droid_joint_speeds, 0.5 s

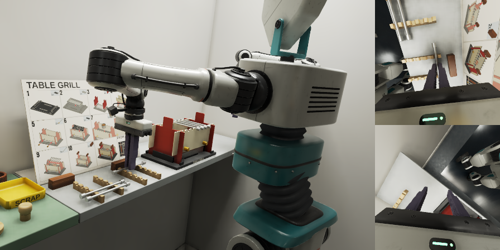R joints 114 51 -101 106 106 -94 9, 437 -239 183, 0 -1 -100, -71 70 -1, 66. L joints 102 67 -114 116 88 -77 -27, 395 319 26, -1 1 -100, 96 26 0, 7. Torso joints 392. Base. Camera -436 818 397, 73 -65 -21, -64 -76 12

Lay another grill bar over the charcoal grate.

[0.00, 0.00, 0.00, 0.00, 0.00, 0.00, 0.00, 0.49, 0.06, 0.01, 0.06, 0.02, 0.07, -0.09, -0.04, 1.00, 0.000, 0.000, 0.000, 0.000]
